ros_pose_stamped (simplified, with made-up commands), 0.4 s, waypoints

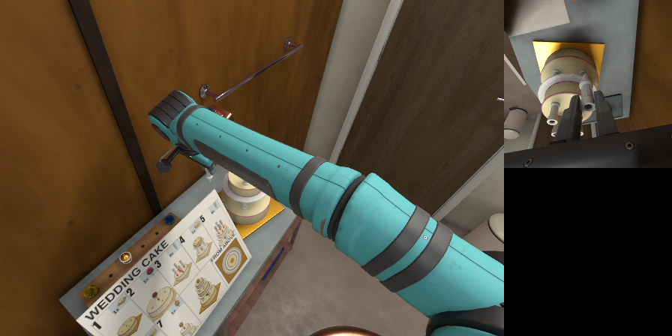R 723 -183 239, -1 -34 -94, 100 1 -1, 18. Camera 372 173 763, 35 -59 -72, -83 -56 6
pose: {position: {x: 0.7228, y: -0.1832, z: 0.2390}, orientation: {x: 0.694, y: 0.699, z: -0.123, w: 0.118}}
gripper: {position: 0.0182}

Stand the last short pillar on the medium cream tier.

pose: {position: {x: 0.6912, y: -0.2646, z: 0.2436}, orientation: {x: 0.698, y: 0.695, z: -0.124, w: 0.124}}
gripper: {position: 0.0135}
